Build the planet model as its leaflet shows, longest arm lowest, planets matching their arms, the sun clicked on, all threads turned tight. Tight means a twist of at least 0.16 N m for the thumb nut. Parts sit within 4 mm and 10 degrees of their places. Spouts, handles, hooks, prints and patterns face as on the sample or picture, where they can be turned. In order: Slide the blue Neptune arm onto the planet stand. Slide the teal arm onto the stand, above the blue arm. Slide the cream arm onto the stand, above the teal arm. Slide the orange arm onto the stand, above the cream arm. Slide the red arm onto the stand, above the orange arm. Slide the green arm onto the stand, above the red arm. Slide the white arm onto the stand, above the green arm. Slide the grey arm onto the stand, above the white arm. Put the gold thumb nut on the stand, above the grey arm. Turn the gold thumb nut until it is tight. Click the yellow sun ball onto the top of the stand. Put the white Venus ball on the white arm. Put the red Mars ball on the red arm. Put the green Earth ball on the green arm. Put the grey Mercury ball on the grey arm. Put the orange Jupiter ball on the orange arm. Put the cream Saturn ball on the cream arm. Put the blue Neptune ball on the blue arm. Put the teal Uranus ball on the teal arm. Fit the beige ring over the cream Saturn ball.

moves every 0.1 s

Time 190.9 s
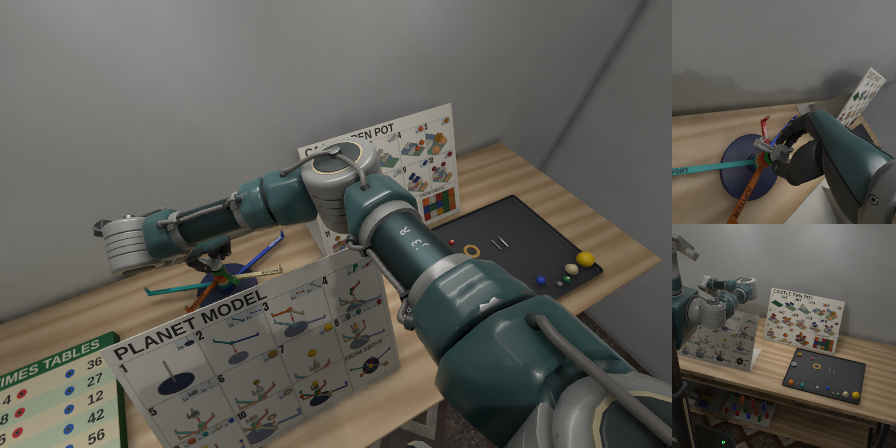C550 R431642348501600500539499592022t515528624i524565626m506566626r490543556l478542551e501570328 E476550

R499507498
R499502498
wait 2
Rt501509498i499495499m500495498
R499498499t500499500i500499500m500499500
Ri500501500m500501500
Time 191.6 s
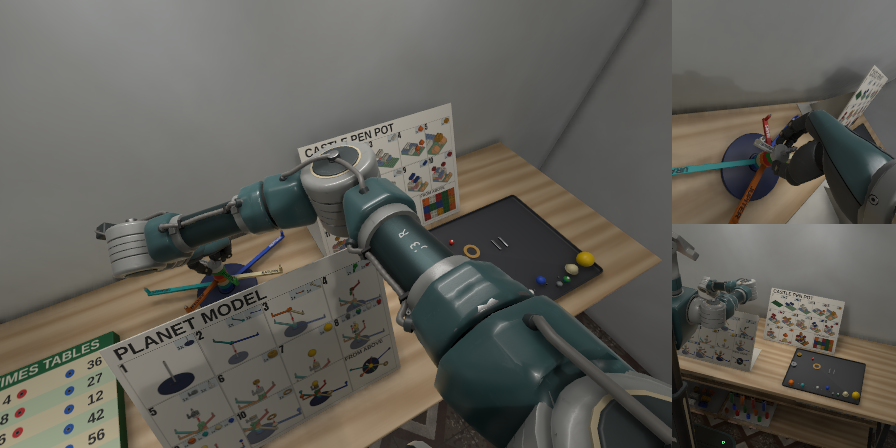C550 R431643348501600500539499592024t515527624i524565626m506567626r490543556l478542551e501572328 E476550

Rt500499500i500501500m500501500
Rt500498500i500502500m500502500
Rt500497500i500503500m500502500
Rt500496500i500505499m500504499r500498503l500500502
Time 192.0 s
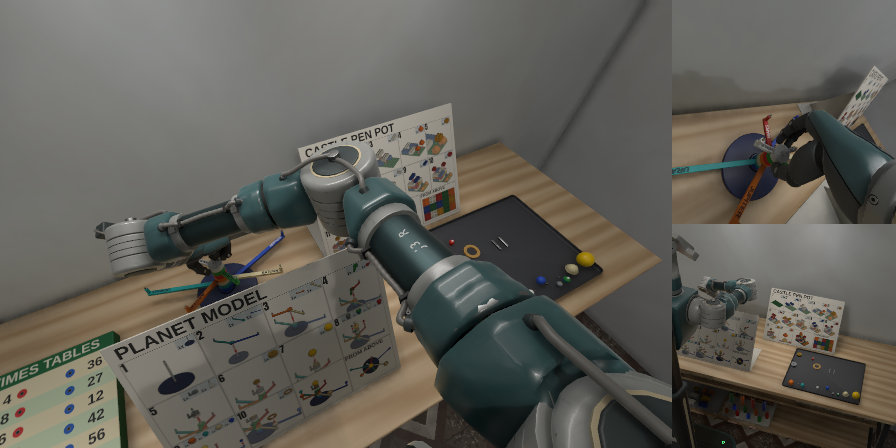C550 R431643348501600500539499592030t515524625i524568626m506570626r490543556l478542551e501572328 E476550

Rt500498500i500504499m500503499r500497504l500499503
Ri500502500m500501500r500498506l501498506
R500499499t501499500i500501500
R500496499r500500502l500500503
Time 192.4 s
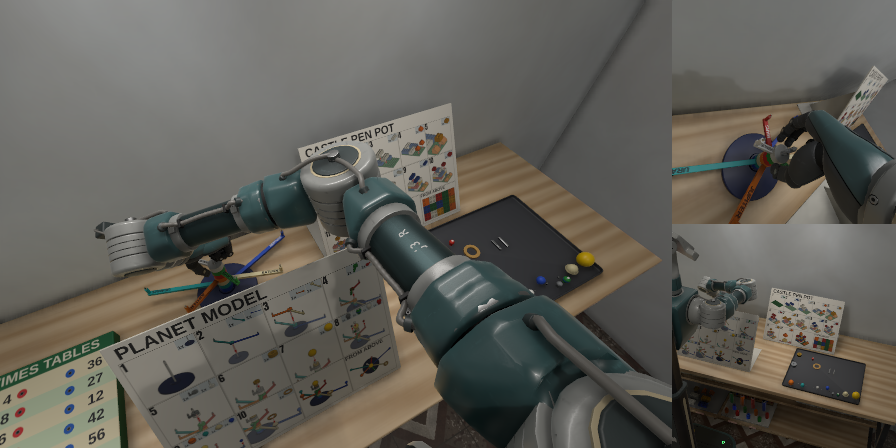C550 R431643348501600500539499592034t515523624i524572626m506572626r490540562l479540557e501571328 E476550

R500490498r500500502l500500502
R500481498t500499500r500500502l500500502
R500469499r500500502
R501457500r500500502
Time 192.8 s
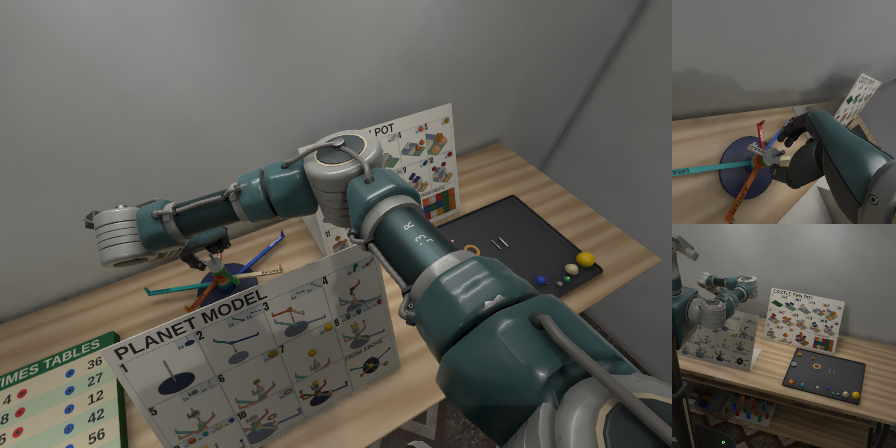C550 R431634348501600500538499592035t515522624i524572625m506571626r490540565l478540559e502568329 E476550

R504451502l501499501e507473507
R510453506e512472508
R519460513
R530468520500499500500
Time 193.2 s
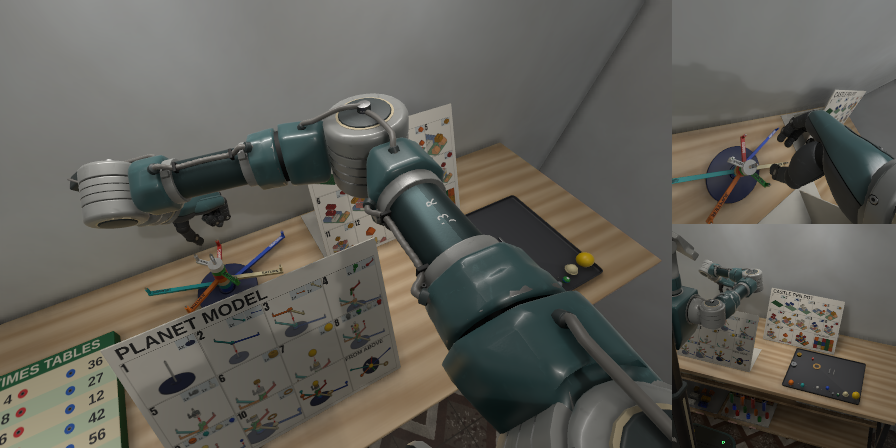C550 R436616352501600501538499592035t515522624i524572625m506571626r490540566l479539560e507558333 E476550

R539477525
R546485526500498500500e548488511
R550493524e552492508
R553497521500498500500e554495505
